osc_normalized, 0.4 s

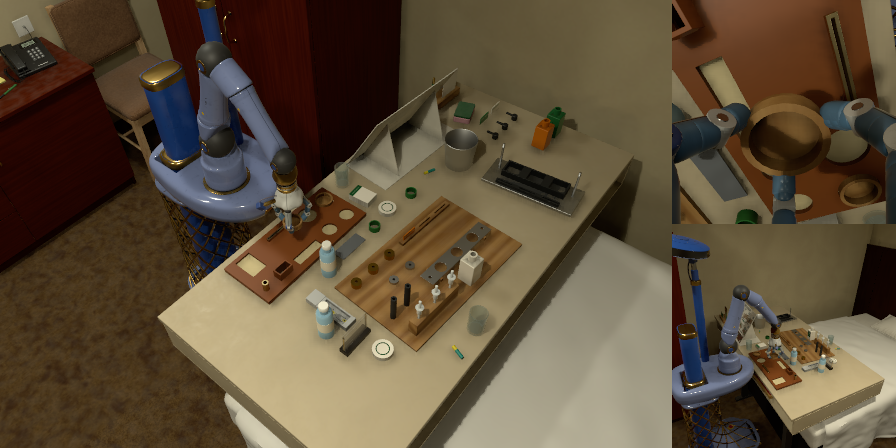R 381 -7 982, 0 0 -100, -63 77 1, 55, tips 0 -34 146, 32 18 146, -31 18 146. Base. Camera 1356 -792 2332, -47 47 -74, 74 67 -5

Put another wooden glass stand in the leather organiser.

[-0.261, 0.464, -0.211, -0.001, 0.003, 0.203, 0.43, 0.000, 0.000, 0.000, 0.000, 0.000, 0.000, 0.000, 0.000, 0.000, 0.000, 0.000, 0.000]
